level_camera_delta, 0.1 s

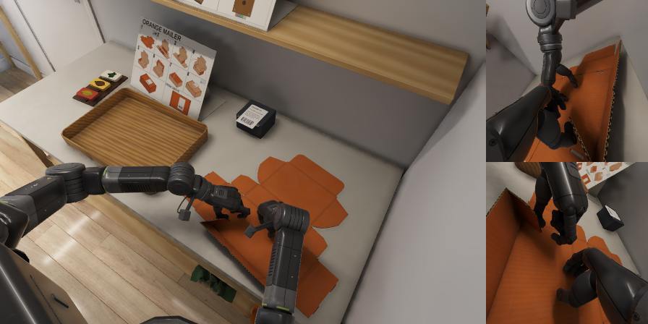R 80 875 433, 3 100 -7, -33 7 94, 37, tips 15 21 124, 21 73 126, 4 73 125, -12 73 122, -28 75 109. L -22 852 452, 21 98 -6, -98 21 4, 14, tips 16 -26 105, 18 -67 105, 6 -44 72, -10 -40 63, -21 -39 57. Base. Camera 894, 1 78 62, 100 -1 0

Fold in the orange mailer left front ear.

R500519492495500499503t500500500i501505501m499499500r500499500l500499500 L498500470496520502508t501505501i499495503m500500503r500500502l500500503 B500500500
